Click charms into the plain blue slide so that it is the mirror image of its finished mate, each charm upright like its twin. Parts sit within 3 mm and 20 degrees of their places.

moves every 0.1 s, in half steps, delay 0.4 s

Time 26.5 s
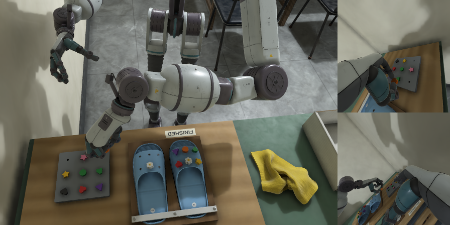C556 R423680421574525438438491422119t521486652i530630654m506630655e438666581 L460693342501599489565508576006t524461633i527426635m509444579e587663392

L574520500497500498500e569490532
L542530495e538498523
L515530494t501496499i501504499e513504513
L501522496t500497499i500502499m500501501e499506504
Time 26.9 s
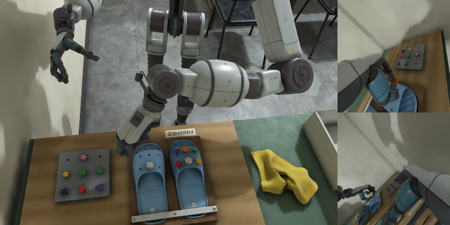C556 R423680421574525438438491422119t521486652i530630654m506630655e438666581 L483691343503599484565510575006t524461633i527426635m509444579e608660397

Lm500501503e497504500
hold
L500500500t501498499m500500503
hold
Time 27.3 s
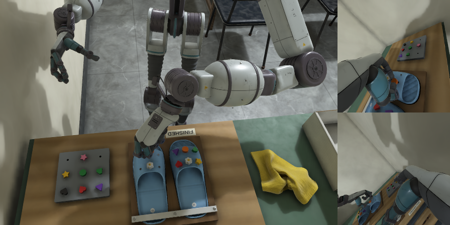C556 R423680421574525438438491422119t521486652i530630654m506630655e438666581 L493696342504598483565510575006t524461633i527426635m509444579e618659402

L497500500497500500500
L496500502495500503500
L495500503493500502500
L498500503493500502500
